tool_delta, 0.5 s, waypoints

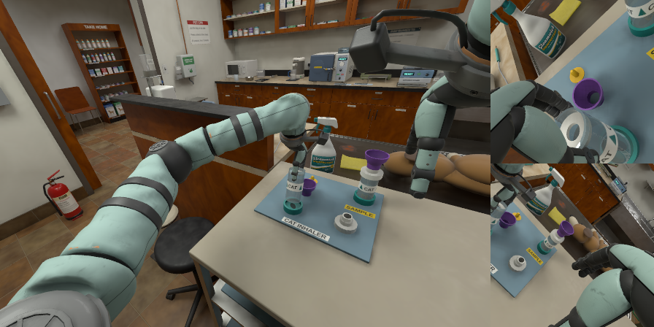R 190 132 196, 0 100 0, 57 0 82, 81, tips 13 -10 103, 18 89 104, 3 90 105. L 125 329 478, -13 96 -24, -44 -28 -86, 38, tips 13 -14 104, 17 -64 105, 3 -64 105. Base. Camera 451, -4 51 86, 100 7 0

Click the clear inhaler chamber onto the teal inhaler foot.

R500500500500500500500 L500497513502500501485t504461484i500527491m501515495 B500501500
